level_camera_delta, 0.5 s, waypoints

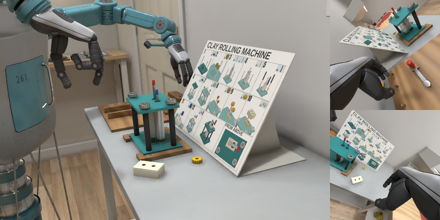R -170 130 661, 0 100 0, 100 0 8, 24, tips 15 19 125, 15 74 125, 6 43 74. L 46 282 1268, 8 100 4, -48 0 88, 34, tips 15 -22 124, 24 -71 125, 6 -71 125. Base. Camera 393, -2 29 96, 100 8 0

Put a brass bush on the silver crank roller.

R500500500500500500501t500500500m500501500 L558531600503474496501t501500500i500500500m500500500 B500500500
